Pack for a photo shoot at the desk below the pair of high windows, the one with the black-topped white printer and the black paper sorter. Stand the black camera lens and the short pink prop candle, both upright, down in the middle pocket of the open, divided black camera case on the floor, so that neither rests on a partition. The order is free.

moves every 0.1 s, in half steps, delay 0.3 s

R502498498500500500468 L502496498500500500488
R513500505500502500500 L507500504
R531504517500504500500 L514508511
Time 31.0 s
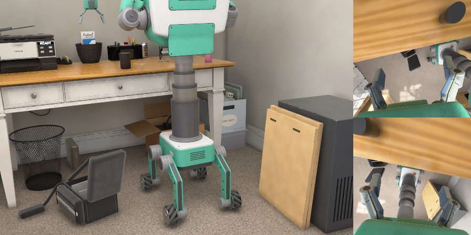C515 R471516814500600500593500536116e549447845 L377499780500600500593500536116e451411753

R555508532500508500500 L525516519500498500500
R575512544500512500500 L533522527500496500500
R587516552500516500500 L540528533500496502500e503502505
R593518556500516500500 L545534538500496502500e491496492
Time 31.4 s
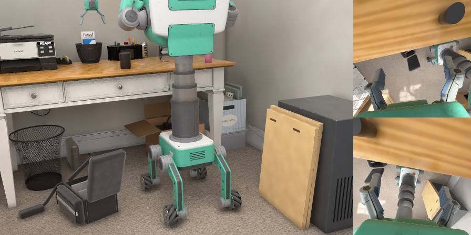C515 R475517816500600500594500534116e551447846 L379501782501600500593500536115e451411754

R595518556500516500500 L547536540502494500500e484494491
R595518556500516500500 L547538542502494498500e480496498
R595518556500516498500 L548538545502494500500e477498501
R595518556500516498500 L548540545500496500500e474500507
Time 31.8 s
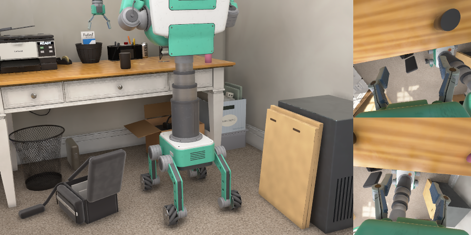C515 R493521827500600500597500524084e570450851 L387508790500600499592501539104e453412755

R595518556500516498500 L548538543500496500500e473502511
R594518558502516498500 L547538542502494498500e472504517
R595518556502516498500 L546540544502494498500e473508523
R593518556500516500500 L546540544500496500500e479514531
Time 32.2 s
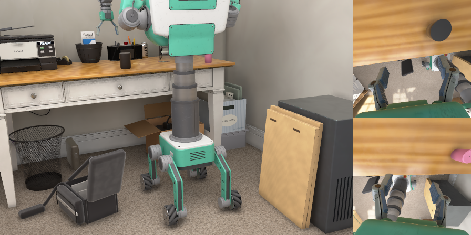C515 R513526839499600499599501512084e593455851 L397517799500600499591501542104e449411755

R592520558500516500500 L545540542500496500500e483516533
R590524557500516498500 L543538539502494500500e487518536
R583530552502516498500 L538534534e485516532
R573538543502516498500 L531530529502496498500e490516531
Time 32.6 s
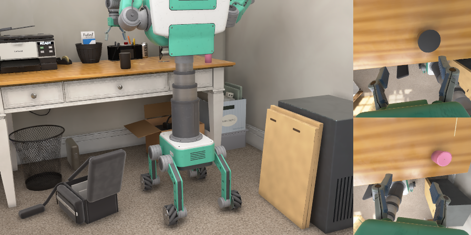C515 R533530852499600499600501501084e614463846 L407526809500600499589501546104e445413759

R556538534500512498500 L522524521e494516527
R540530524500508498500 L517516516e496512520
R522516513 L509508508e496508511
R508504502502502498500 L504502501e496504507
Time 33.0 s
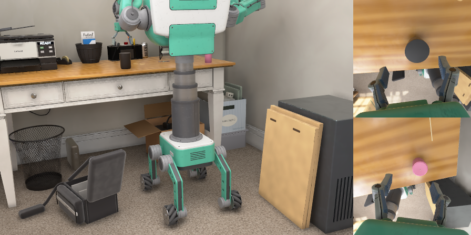C515 R550538862499600500599501489084e630472839 L415533816500600500587500549104e442416765

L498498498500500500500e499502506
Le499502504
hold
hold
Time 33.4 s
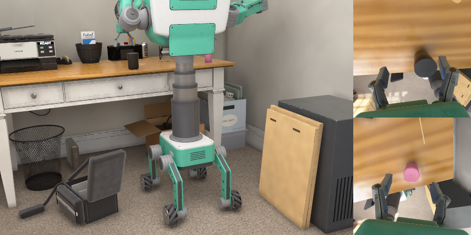C515 R554542865500600500599500487084e633476837 L417535818500600500587500549104e442417767

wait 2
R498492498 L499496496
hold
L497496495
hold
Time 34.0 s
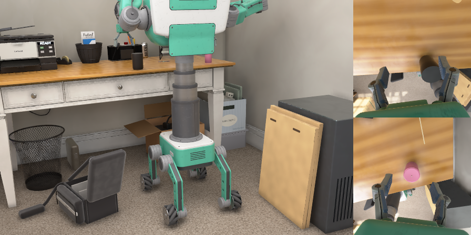C515 R554542865500600500599500487084e633475837 L416535818500600500587500549104e442417767

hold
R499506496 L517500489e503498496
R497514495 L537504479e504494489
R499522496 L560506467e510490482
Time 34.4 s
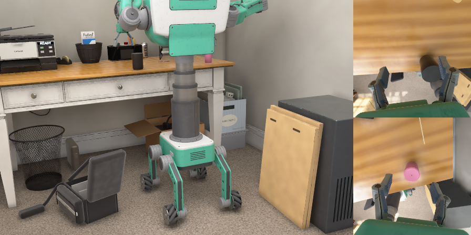C515 R554541865500600500599500487084e633475837 L416534818500600500587500549104e441417767

R499526496 L572510459e514488480
R499530496 L574512460e513492484
R499530496 L566516465e514498493
R500526498 L542530476
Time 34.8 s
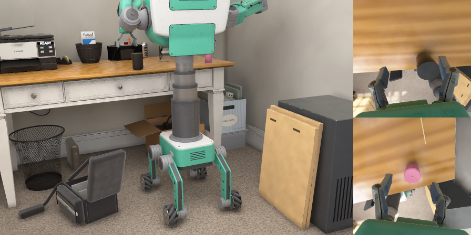C515 R554544865500600500599500487084e633476838 L423536814500600500587500549104e443415764

R498524498 L519544488
R498520500 L505546495
R498514498 L498538498
R499506496 L498520498
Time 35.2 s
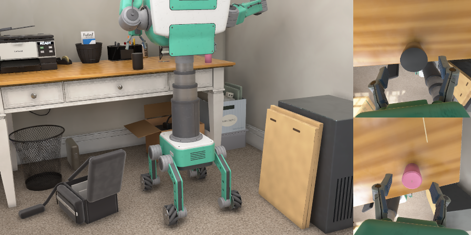C515 R554551864500600500599500487084e632478839 L436540808499600500587501549104e446414762

L499506496
L498498498
R500496498500500500460 L498498498500500500460
R500496500500500500460 L498498498500500500460
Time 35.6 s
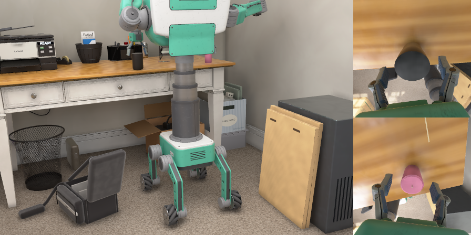C515 R554555864500600500599500487084e632479839 L437548807500600500587500549104e444418769

R498496500500500500460 L498498498500500500460
R498496498
L498496498500500500471
hold
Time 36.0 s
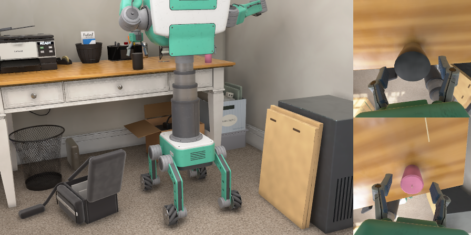C515 R554555864500600500599500487084e632479839 L437548807500600500587500549104e444419769

R498496498500500500460
hold
hold
hold
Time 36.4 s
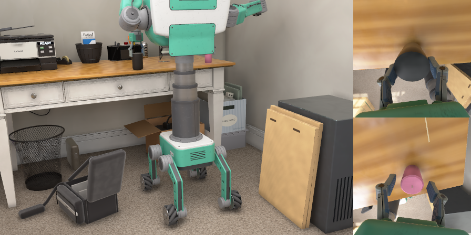C515 R554555865500600500599500487059e632479839 L437548807500600500587500549070e444419769

R500494498 L500494498
R500482498500500500490 L500478498
R498466498 L498456498
R499448496 L498432498
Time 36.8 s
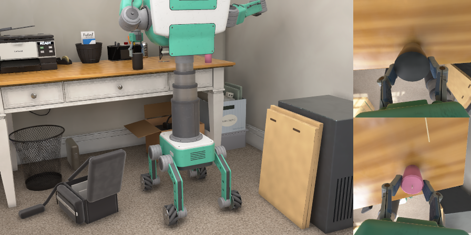C515 R554555865500600500599500487047e632479840 L437548807500600500587500549069e444419769

R501436494 L493416494e491464435
R506426493 L473414482502498500500
R512422490500502500500 L448428467502494500500
R519436486500512498500 L426456454500494500500
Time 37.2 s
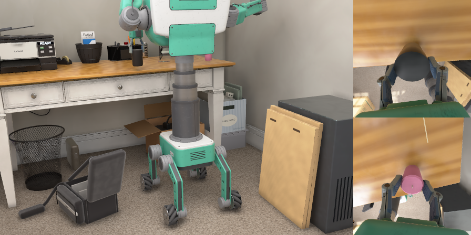C515 R554549865500600500599500487047e632477838 L437541807500600499587500549069e446415763

R526454481500520498500 L415480448500494500500
R533472478500526498500 L409496445500492500500
R538478475500528500500 L409498445500492500500
R542482472500530500500 L409496445500492502500
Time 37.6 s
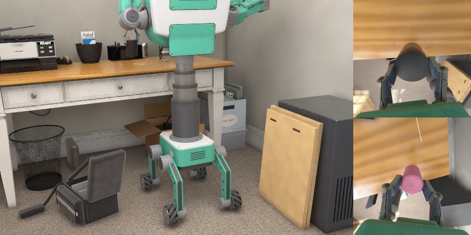C515 R557535863499600500599501483047e636474834 L428527802500600500586500552069e440408748

R545482470500528500500 L407496444500494502500
R544484472498528500500 L407496444500494502500e476500489
R542484474498528500500 L409496445500494502500e484502497
R537486477500524498500 L416496450500492502500e482504496
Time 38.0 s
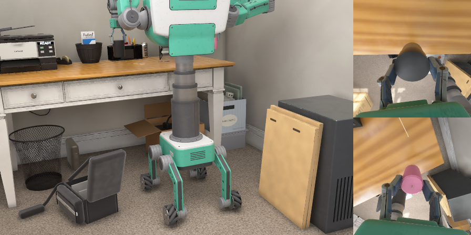C515 R564530858500600500593501464047e643477827 L409527791501600501583499556069e429406741

R533488480500520498500 L427496457500494502500e476506495
R524488484500514498500 L442496464500496502500e485506501
R517490487500510500500 L459496473e491504506
R508494491500506500500 L477496485500498502500e494504507
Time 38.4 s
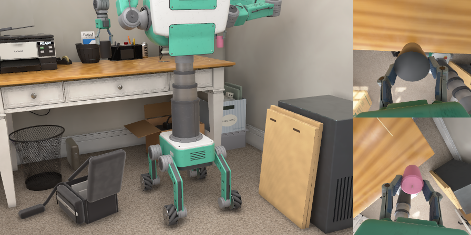C515 R573528853499600500585500447047e650484819 L391527780501600501580499560069e423406737

R503496496 Le499502506
hold
hold
hold
